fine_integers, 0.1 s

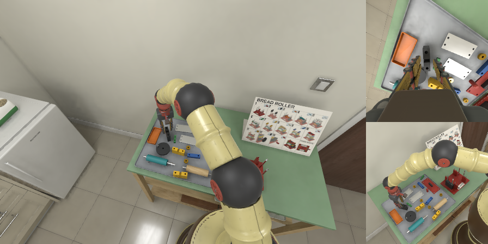R 690 250 98, -1 -1 -100, 20 -98 0, 36. Base. Camera 56 191 974, 61 -4 -79, -6 -100 0
69008,25004,9812,31196,3191,-118,3636,0,0,0

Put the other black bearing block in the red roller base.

68922,25023,9113,31244,3333,21,3636,18,-18,3
